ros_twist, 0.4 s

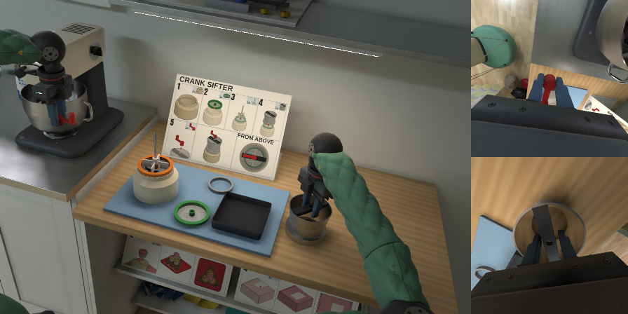R 647 -681 89, 0 0 -100, -85 -53 0, 34. L 734 61 255, 0 0 -100, 97 -25 0, 23. Camera -309 -424 872, 84 -2 -55, 4 -100 9

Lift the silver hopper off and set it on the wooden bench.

right_twist: {linear: {x: -0.001, y: -0.001, z: 0.030}, angular: {x: 0.00, y: 0.00, z: 0.00}}
right_gripper: {position: 0.036}
left_twist: {linear: {x: 0.001, y: -0.001, z: 0.000}, angular: {x: 0.00, y: 0.00, z: 0.00}}
left_gripper: {position: 0.000}
